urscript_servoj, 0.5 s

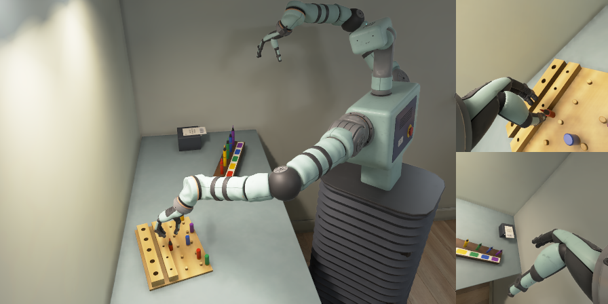R joints 141 40 -89 80 -110 101 -141, 490 21 496, 0 0 -100, 100 0 0, 81, tips 13 -10 103, 18 89 104, 3 90 105. L joints 6 88 -17 78 74 -54 71, 425 681 81, 0 0 -100, -65 -76 0, 25, tips 13 -20 105, 20 -58 105, 6 -58 105. Torso joints 244. Base. Camera -313 1270 934, 55 -66 -51, -78 -63 -2
servoj([2.4634, 0.7047, -1.5541, 1.4048, -1.9209, 1.7552, -2.4678]) # right
rq_move(0) # right
set_thumb([0.013, -0.010, 0.103]) # right
set_index([0.018, 0.089, 0.104]) # right
set_middle([0.003, 0.090, 0.105]) # right
servoj([0.1121, 1.5381, -0.2975, 1.3672, 1.2962, -0.9421, 1.2335]) # left
rq_move(175) # left
set_thumb([0.013, -0.020, 0.105]) # left
set_index([0.020, -0.058, 0.105]) # left
set_middle([0.006, -0.058, 0.105]) # left
set_torso([0.244])
set_base([0.000, 0.000, 0.0000])

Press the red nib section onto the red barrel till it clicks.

servoj([0.1246, 1.5010, -0.3123, 1.3416, 1.2522, -0.9297, 1.2331]) # left
rq_move(174) # left
set_thumb([0.013, -0.021, 0.105]) # left
set_index([0.020, -0.059, 0.105]) # left
set_middle([0.006, -0.059, 0.105]) # left
set_base([0.000, 0.000, -0.0002])
